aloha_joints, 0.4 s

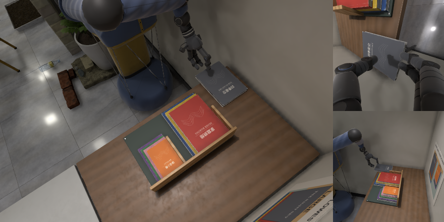R joints 118 0 -108 123 -75 -19 27, 638 171 85, 58 8 -81, -80 -9 -59, 56, tips 0 -40 176, 15 39 178, -15 39 178. Torso joints 531. Base. Camera 1161 -299 992, -41 16 -90, 55 83 -10
[2.053, -0.007, -1.889, 2.148, -1.317, -0.338, 0.466, 0.37, 0.000, -0.040, 0.176, 0.015, 0.039, 0.178, -0.015, 0.039, 0.178, 0.531, 0.000, 0.000, 0.000]

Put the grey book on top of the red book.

[2.126, -0.159, -1.941, 2.080, -1.307, -0.275, 0.650, 0.37, 0.000, -0.040, 0.176, 0.015, 0.039, 0.178, -0.015, 0.039, 0.178, 0.531, 0.000, 0.000, 0.000]
